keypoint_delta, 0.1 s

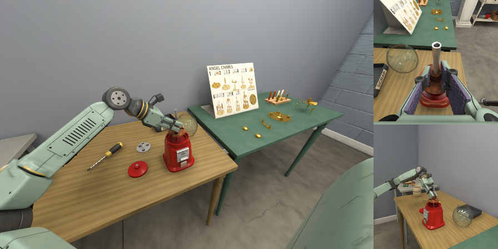R -49 300 456, 70 62 36, 46 -1 -89, 22. Base. Camera 521, 0 55 84, 100 0 0

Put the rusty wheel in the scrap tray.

R499450498505498491495498513 B500500500
